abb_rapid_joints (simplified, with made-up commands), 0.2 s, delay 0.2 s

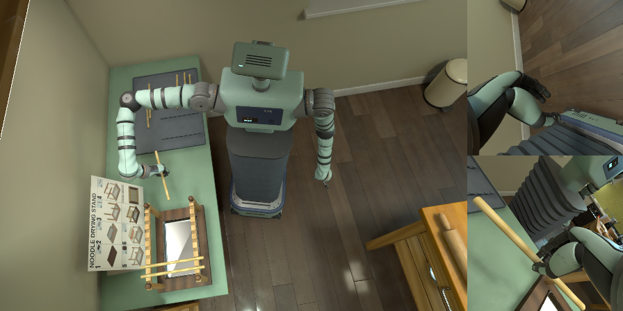R joints 14 92 -29 99 157 -103 -81, 286 -432 1031, 1 0 -100, -48 88 -1, 7, tips 13 28 105, 18 48 106, 3 47 106. L joints -12 16 -10 46 38 -69 148, 39 354 555, 5 -40 -92, 79 -55 28, 30, tips 13 -18 104, 17 -61 105, 3 -60 105. Torso joints 369. Base. Camera 723 39 2300, -40 -11 -91, -12 99 -6
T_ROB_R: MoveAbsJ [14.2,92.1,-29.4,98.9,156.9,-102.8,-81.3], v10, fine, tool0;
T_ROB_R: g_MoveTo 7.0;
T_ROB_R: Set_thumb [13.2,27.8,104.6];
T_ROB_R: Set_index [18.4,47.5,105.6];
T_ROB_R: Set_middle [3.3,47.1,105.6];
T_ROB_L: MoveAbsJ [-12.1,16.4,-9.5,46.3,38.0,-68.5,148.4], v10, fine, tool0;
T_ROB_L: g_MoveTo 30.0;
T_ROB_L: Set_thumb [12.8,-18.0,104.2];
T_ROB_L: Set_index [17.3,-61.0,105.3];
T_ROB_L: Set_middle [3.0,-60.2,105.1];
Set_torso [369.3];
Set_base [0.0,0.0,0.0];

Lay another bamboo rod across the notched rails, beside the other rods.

T_ROB_R: MoveAbsJ [29.5,84.3,-32.0,92.0,149.5,-90.9,-53.9], v400, fine, tool0;
T_ROB_R: g_MoveTo 0.0;
T_ROB_R: Set_thumb [14.0,39.9,100.9];
T_ROB_R: Set_index [17.7,40.9,103.4];
T_ROB_R: Set_middle [3.9,42.3,103.7];
T_ROB_L: g_MoveTo 29.7;
T_ROB_L: Set_thumb [13.0,-18.4,104.2];
